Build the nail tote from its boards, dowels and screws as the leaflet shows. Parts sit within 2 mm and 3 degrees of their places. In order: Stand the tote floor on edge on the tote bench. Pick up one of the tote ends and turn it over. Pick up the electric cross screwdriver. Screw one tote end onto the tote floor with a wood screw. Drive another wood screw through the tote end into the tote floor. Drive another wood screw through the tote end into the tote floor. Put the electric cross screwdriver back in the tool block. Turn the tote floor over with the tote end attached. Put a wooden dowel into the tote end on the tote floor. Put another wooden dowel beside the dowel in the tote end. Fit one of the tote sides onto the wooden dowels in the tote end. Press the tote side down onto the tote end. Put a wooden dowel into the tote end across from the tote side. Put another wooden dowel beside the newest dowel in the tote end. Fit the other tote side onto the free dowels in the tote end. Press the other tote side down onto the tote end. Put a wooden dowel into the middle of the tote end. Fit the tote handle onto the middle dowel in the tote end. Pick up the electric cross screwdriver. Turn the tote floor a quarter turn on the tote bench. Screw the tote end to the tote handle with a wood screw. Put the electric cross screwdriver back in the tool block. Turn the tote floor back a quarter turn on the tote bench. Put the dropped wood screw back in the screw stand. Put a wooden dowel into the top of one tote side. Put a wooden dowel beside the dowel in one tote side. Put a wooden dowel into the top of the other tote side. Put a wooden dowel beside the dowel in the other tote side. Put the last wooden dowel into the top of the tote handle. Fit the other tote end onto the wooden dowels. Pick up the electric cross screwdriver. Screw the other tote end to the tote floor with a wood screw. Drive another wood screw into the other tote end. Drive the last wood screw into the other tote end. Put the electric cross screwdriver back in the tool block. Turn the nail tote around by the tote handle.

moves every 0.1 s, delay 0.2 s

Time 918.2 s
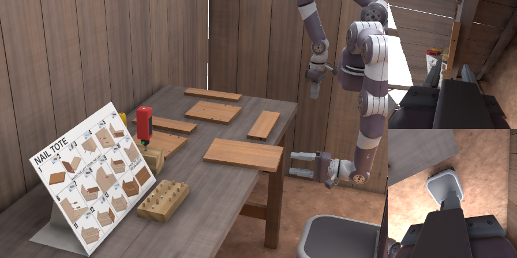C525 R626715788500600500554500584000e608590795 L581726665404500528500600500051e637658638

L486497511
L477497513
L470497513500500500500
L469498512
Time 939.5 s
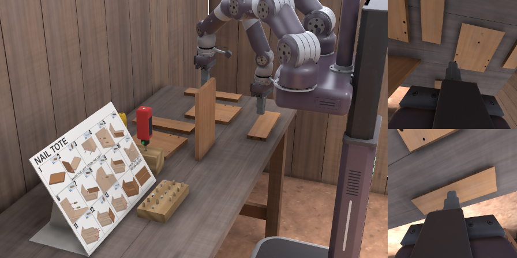C525 R563715745500600500554500584000e545590752 L507689749499600499539501592000e538597698

hold
hold
R497498505 L502501499
R492497513500499500500 L502504498
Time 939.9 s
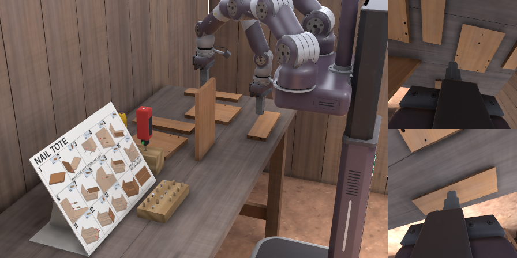C525 R563715745500600500554500584000e545590752 L506689749500600499539501592000e538596698

R484495525500497500500e505496509 L502507497e498500502
R478494535500497500500e506494510 L502509497e498500503
R473492543500496500500e508493512 L502512498e497503504
R471491547500496500500e509494512 L502515499e497506505
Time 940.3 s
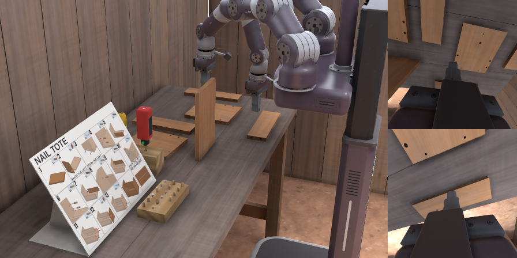C525 R556714754500600500551500586000e548587758 L507692748500600499539501592000e538597699

R470490549500496501500 L501516499
R470490548500496501500 L501516499
R470491548500495500500 L500516499501500500500
R471492548501496500500 L500516500
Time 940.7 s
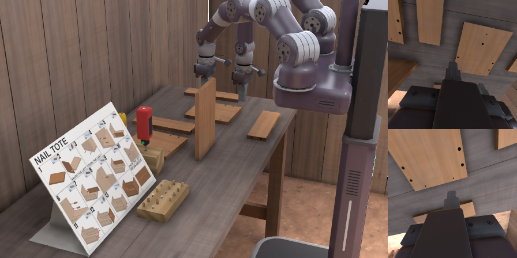C525 R543710774500600500546500589000e554584767 L507699748500600499539501592000e537600700

R472492546501496500500 L499513501
R475492540501496500500 L499509501
R482494529 L499506500
R488496517501499500500 L499504500
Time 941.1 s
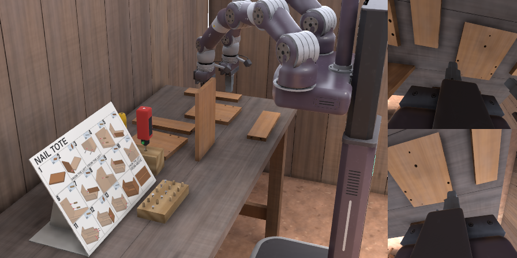C525 R531707794500600499540500592000e554587773 L507705749500600500539500592000e536605701

R495497507 L500503499
hold
hold
hold
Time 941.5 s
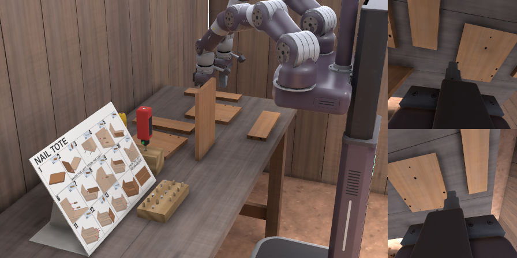C525 R527706798501600500539500592000e554588775 L506707749500600500539500592000e536607702

hold
hold
R500499498
R500499497
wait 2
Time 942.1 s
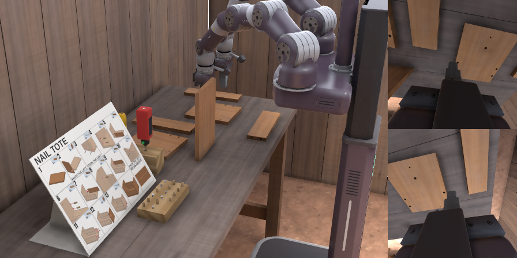C525 R527706798500600500539500592000e554588774 L506706749500600500539500592000e536607701

hold
R500510498 L500510498
R500522497500499501500 L500522496
R500532497 L499533496
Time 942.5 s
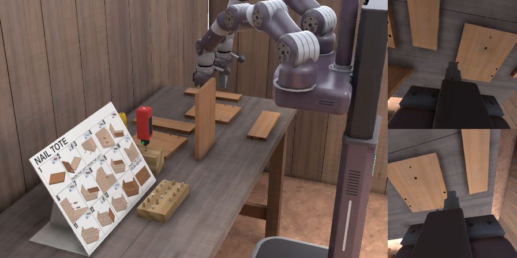C525 R527708798500600500539500592000e553590775 L506708749500600500539500592000e536608702

R500535497 L499536497
R500532495 L501532499
R499524495 L502525500
R499516494 L502518502501500500500
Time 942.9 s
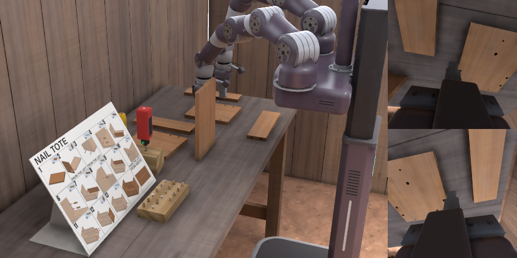C525 R527722797500600500538500592000e551601776 L506722748500600499539500592000e535620702

R498510494 L503512503
R498505493 L504506505
R497501492500500500500 L504501506
R498499492 L503499506
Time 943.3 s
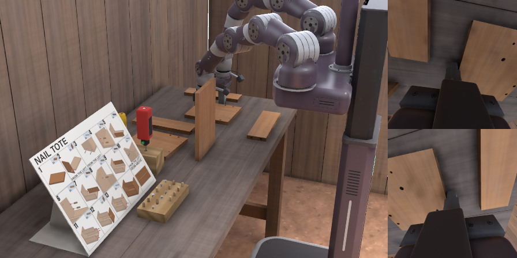C525 R526728795500600500538500592000e549606776 L507728750500600500539500592000e535627703

R498499493 L503499505
L503499506
hold
hold
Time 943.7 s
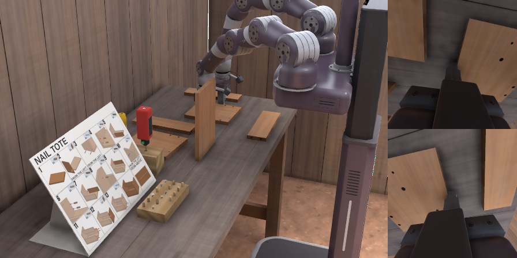C525 R525728794500600501539499592000e548606775 L507728751500600498539502592000e536629704

R498494492 L503494506
R498488492 L504489507
R498478492 L503477508
R499470492 L503466508
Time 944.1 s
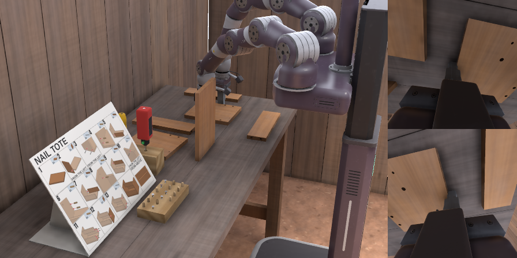C525 R525726794500600501539499592000e548604774 L507727750500600498539502592000e536627704

R500463492 L503458507
R500460492 L504455507503500499500
R498460493498498501500 L504456508503498499500
R496463494498496500500 L506458507503496499500
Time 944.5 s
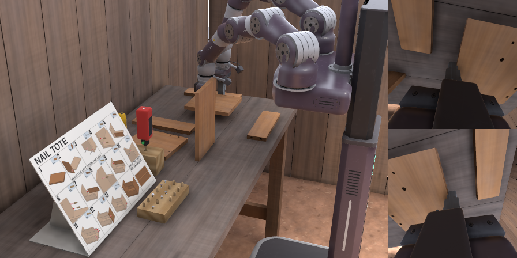C525 R525712794500600502539498592000e551592772 L508714750499600498539502592000e536614704

R493467496498492500500 L509462507503492499500
R492471497498488500500 L512467507503489499500
R492477497497488501500 L511473508503489499500
R494483496497491501500 L509478508503491499500
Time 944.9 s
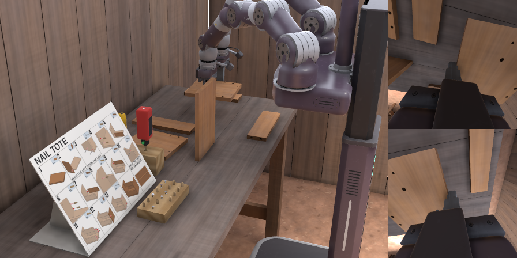C525 R523698795501600502528498596000e553582770 L510700750499600497528503596000e538602702

R496490494 L506485508
hold
R500499492
hold
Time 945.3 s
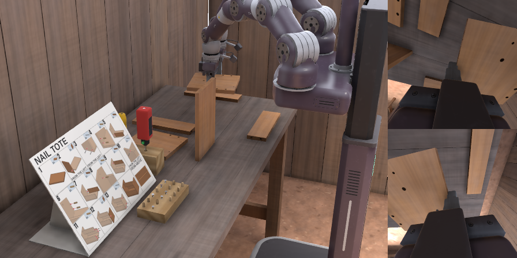C525 R521694796500600502521498598000e554580769 L512696750500600497520503598000e540598702

R500499492498499501500 L503494508504499499500
R498499491498496501500 L505493507504496500500
R495500491498492501500 L507491507503493500500
R492500491498488500500 L510492508503489499500
R489500492498485500500 L513493508504485499500
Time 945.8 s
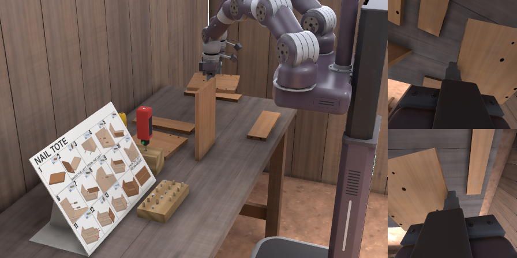C525 R520694796500600502517498599000e554580769 L513695750499600497516503599000e541597702

R488500491497483500500 L514494509504483500500
R489500490497483500500 L513494509504483500500
R490500489497483500500 L513494510504483500500
R491500489497483500500 L512494510505484500500
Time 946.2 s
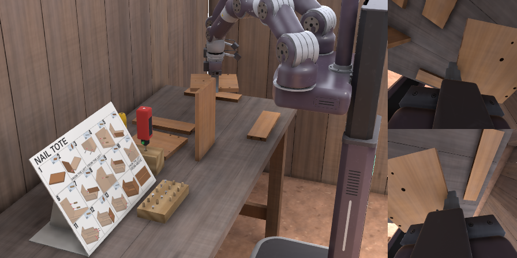C525 R515694797500600502495498600000e551582768 L518695750500600496495504600000e543595702

R493500489497486499500 L509494511505487500500
R496500489498490499500 L506494510504490500500
R500501489498494499500 L502494509
L499494509504498501500
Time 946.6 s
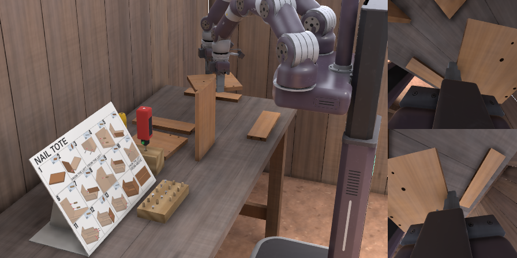C525 R510694796499600502474498596000e549584767 L523695751501600497474503596000e546594703

R504500491
hold
R504500491497500499500
R503501490497497499500 L500493510504497501500
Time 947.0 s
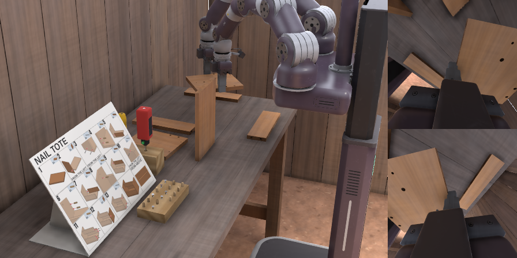C525 R509694796499600503470497595000e549584767 L524695751501600496470504595000e546594703

R500501488497493499500 L502493511504493501500
R497501487497489499500 L505493512504489501500
R496501486497486499500 L506493513505486501500
R496501485497484498500 L507494514505485501500
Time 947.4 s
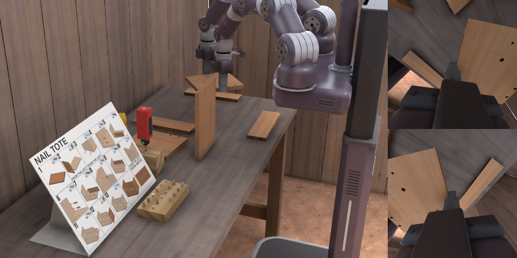C525 R507694795498600503462497592000e548585767 L525695752501600496462504592000e547594703

R496501484497483498500 L507494515504484501500
R496502484497484498500 L507494515504484502500
R498502484497484498500 L505493515504484502500
R500501485498487497500 L503493514504487502500
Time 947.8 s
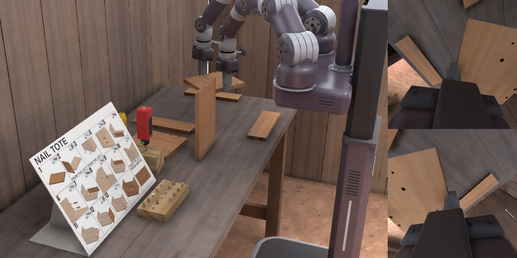C525 R503694792498600502442497581000e546586765 L530695754501600496442504581000e549594705

R502501487498490497500 L501494512504491502500
L498494510504495502500
R507501491497498497500
hold
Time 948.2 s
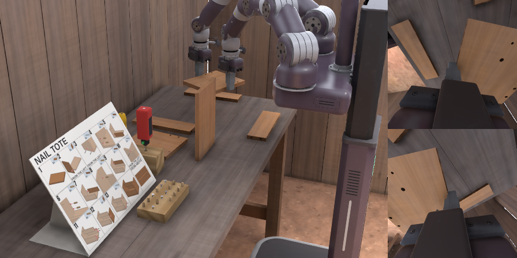C525 R500694790497600502431497572000e545587764 L532694757502600497430504572000e551595706

hold
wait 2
B498501500
B496502500
B495504500
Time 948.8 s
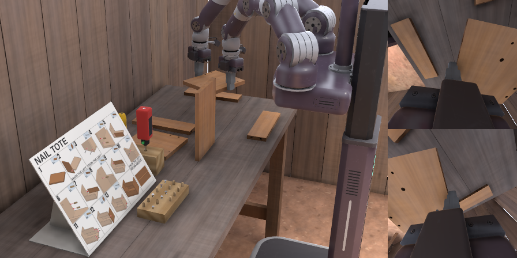C525 R500694790498600502430497572000e545587763 L533694757502600497430504572000e551595705

B494504500
B493505500
B492505500
B492506500
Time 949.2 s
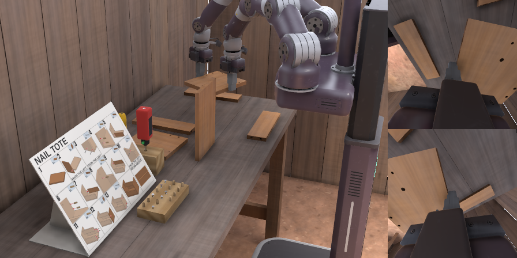C525 R502693787498600502430497572000e547587761 L534694754502600497430504572000e553595703

R509502492 B492506501
B492506501
B491506500
B491506500
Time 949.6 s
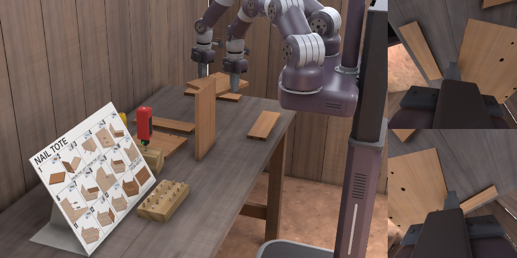C525 R504694784498600502430497571000e549587757 L537694750502600497430504572000e555595699

B492505500
B493504500
B494504500
B495504500
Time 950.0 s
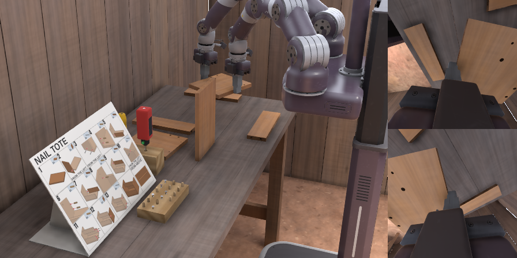C525 R507693780498600502430497571000e552587754 L539694747502600497430504572000e557595696

B497503500
B498501500
hold
B499501500
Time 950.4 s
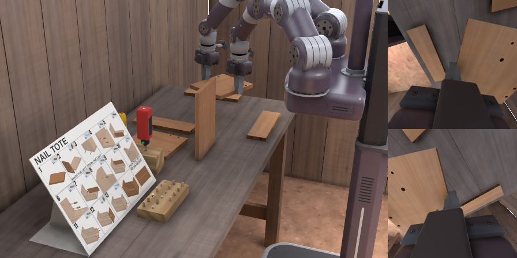C525 R508694779498600502430497571000e553587752 L540694745502600497430504572000e558595695

B498502500
B496502500
B495503500
B494504500
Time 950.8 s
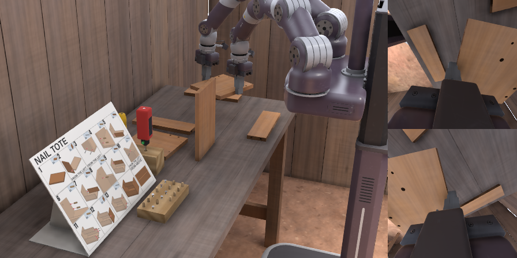C525 R508694778498600502430497571000e553587752 L541694745502600497430504572000e559595694

B493505500
B492505500
B492506500
B492506500
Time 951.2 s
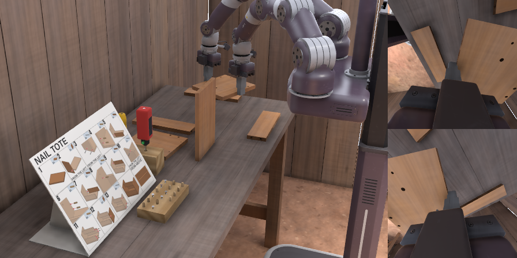C525 R510694775498600502430497571000e555587749 L543694742502600497430504572000e561595691

B491506500
B491506501
B492506501
B493505500
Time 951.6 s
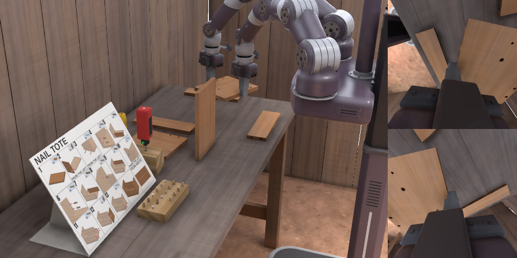C525 R513694772498600502430497571000e558587745 L545694738502600497430504571000e563595687

B493504500
B494504500
B495503500
B497502500
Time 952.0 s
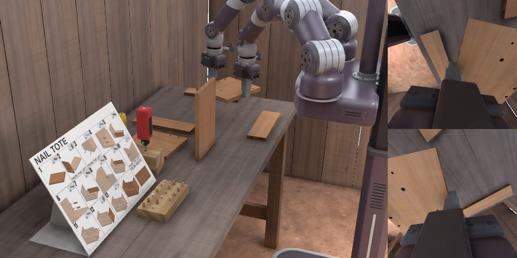C525 R515694769498600502430497571000e560587742 L547694735502600497430504571000e565595684

B498501500
hold
B499501500
B498502500
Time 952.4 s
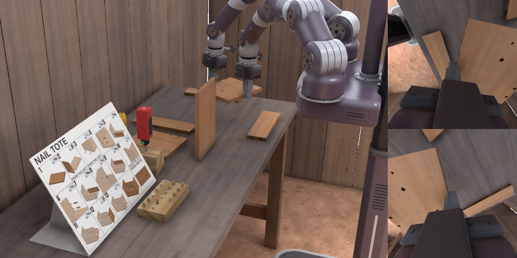C525 R515694768498600502430497571000e560587741 L548694734502600497430504571000e566595684

B496503500
B495503500
B494504500
B493505500
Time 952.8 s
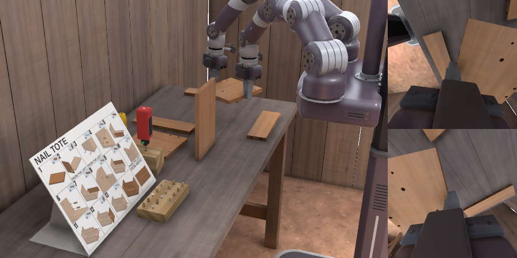C525 R516694766498600502430497571000e561587740 L549694733502600497430504571000e567595682

B492506500
B492506500
B492506500
B491505500
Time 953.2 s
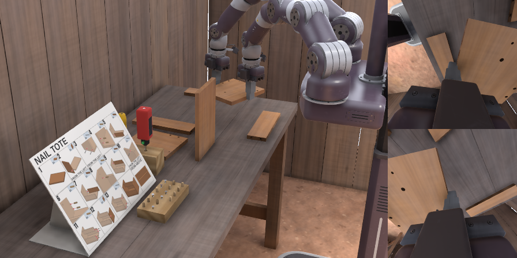C525 R518694763498600502430497571000e563587737 L551694730502600497430504571000e569595679

B491505501
B492506501
B493506500
B493505500
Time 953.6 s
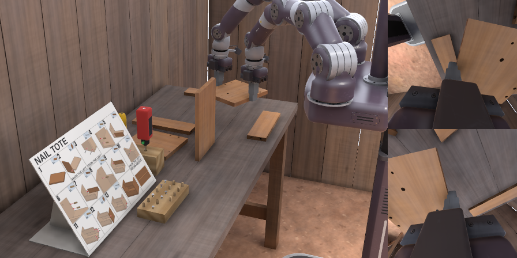C525 R521694760497600502430497571000e566587733 L553694726502600497430504571000e572595675

B494504500
B495503500
hold
B498501500
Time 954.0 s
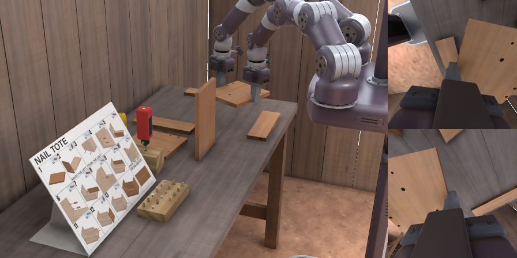C525 R523694757497600502430497571000e568587731 L555694724502600497430504571000e573595673

hold
B499501500
B498501500
B496503500
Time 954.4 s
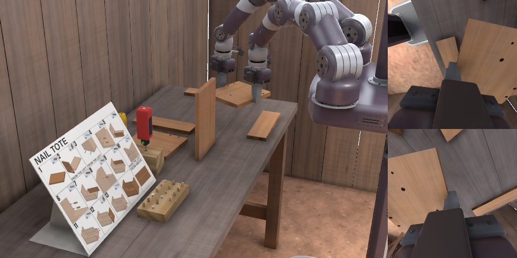C525 R523694757498600502430497571000e568587730 L555694723502600497430504571000e574595672

B495504500
B494504500
B493504500
B492505500
